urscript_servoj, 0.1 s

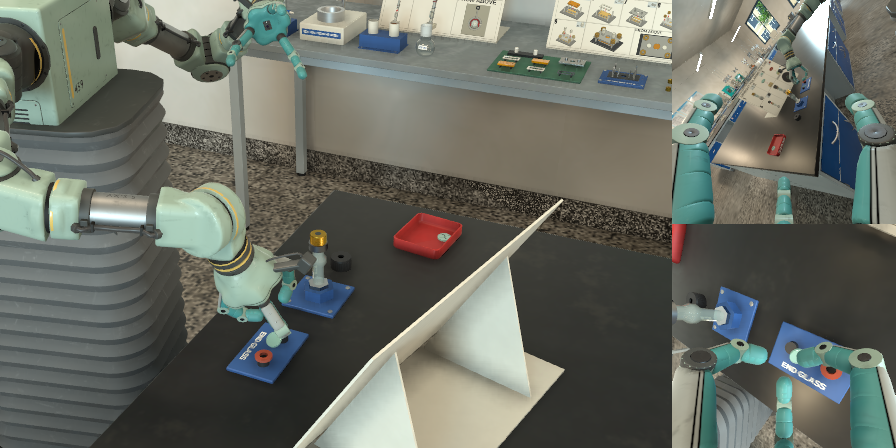R joints 80 67 -87 80 -92 76 -79, 545 -414 53, 25 40 -88, -38 -80 -47, 34, tips 0 -28 133, 20 12 132, -20 12 132. L joints 26 48 0 129 -94 74 -150, 415 152 265, 30 -94 -19, -93 -24 -27, 142, tips 0 82 147, 71 -41 147, -71 -41 147. Torso joints 353. Base. Camera 794 -1396 785, -14 86 -50, 99 16 0
servoj([1.3970, 1.1708, -1.5201, 1.3974, -1.6084, 1.3186, -1.3716]) # right
rq_move(193) # right
set_thumb([0.000, -0.028, 0.133]) # right
set_index([0.020, 0.012, 0.132]) # right
set_middle([-0.020, 0.012, 0.132]) # right
servoj([0.4517, 0.8342, -0.0030, 2.2539, -1.6345, 1.2967, -2.6110]) # left
rq_move(0) # left
set_thumb([0.000, 0.082, 0.147]) # left
set_index([0.071, -0.041, 0.147]) # left
set_middle([-0.071, -0.041, 0.147]) # left
set_torso([0.353])
set_base([0.000, 0.000, 0.0000])

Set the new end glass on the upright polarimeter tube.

servoj([1.3659, 1.1701, -1.5174, 1.3825, -1.5946, 1.2884, -1.3734]) # right
rq_move(195) # right
set_thumb([0.000, -0.024, 0.133]) # right
set_index([0.021, 0.012, 0.133]) # right
set_middle([-0.021, 0.012, 0.133]) # right
set_base([0.000, 0.000, 0.0002])
